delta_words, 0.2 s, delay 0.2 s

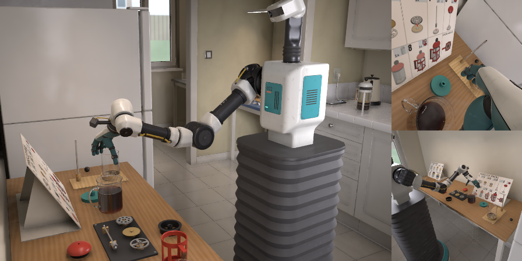R -336 478 1382, 0 100 0, -70 0 72, 96, tips 15 -25 116, 21 119 115, 4 121 116, -12 119 114, -28 114 95. Base. Camera 686, 0 26 97, 100 -1 0

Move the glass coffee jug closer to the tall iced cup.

R right 5 down 28 near 8 cw 8t500509503i500494503m500495502r500500500l499501498 B500500500
